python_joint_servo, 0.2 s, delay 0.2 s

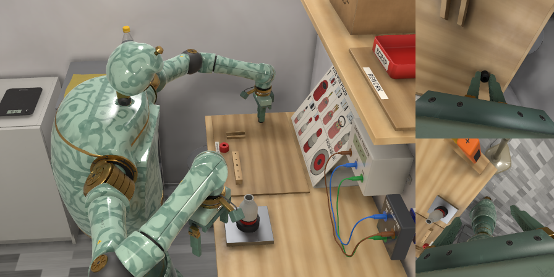R joints 135 77 -97 128 -117 137 -147, 334 -334 312, 0 0 -100, -50 -87 0, 110. L joints 69 66 -70 70 110 -96 -134, 494 528 35, -1 0 -100, -24 97 0, 19. Torso joints 307. Base. Camera 386 -1090 1216, -6 78 -63, 100 6 -2
right.servo_j([2.354, 1.343, -1.685, 2.232, -2.037, 2.391, -2.571])
right.gripper.move(0.110)
left.servo_j([1.203, 1.147, -1.217, 1.225, 1.923, -1.670, -2.338])
left.gripper.move(0.019)
torso.move(0.307)
base.move(0.000, 0.000, 0.000)

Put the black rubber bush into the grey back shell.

left.servo_j([1.223, 1.156, -1.214, 1.247, 1.940, -1.706, -2.302])
left.gripper.move(0.011)
